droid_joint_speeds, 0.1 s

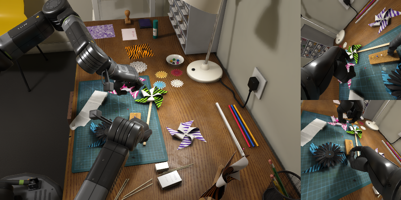R joints 100 43 -71 99 -86 65 -171, 568 -81 772, -19 17 -97, 64 77 0, 0, tips 33 78 94, 29 109 121, 5 40 64, -10 37 59, -22 38 55. L joints 132 25 -100 103 69 -92 82, 598 96 826, 0 20 -98, -99 -16 -4, 6, tips 18 -32 107, 18 -62 108, 6 -44 74, -10 -40 66, -21 -39 60. Torso joints 79. Camera 519 -628 1454, 16 72 -68, 98 -22 0

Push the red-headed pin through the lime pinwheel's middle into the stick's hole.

[0.00, 0.08, 0.01, 0.04, 0.00, 0.01, 0.02, 1.00, 0.000, 0.000, 0.000, 0.000, 0.000, 0.000, 0.000, 0.000, 0.000, 0.000, 0.000, 0.000, 0.000, 0.000, 0.000, -0.01, 0.07, 0.11, 0.03, 0.08, -0.16, 0.51, 0.94, 0.000, 0.000, 0.000, 0.000, 0.000, 0.000, 0.000, 0.000, 0.000, 0.000, 0.000, 0.000, 0.000, 0.000, 0.000, 0.000]
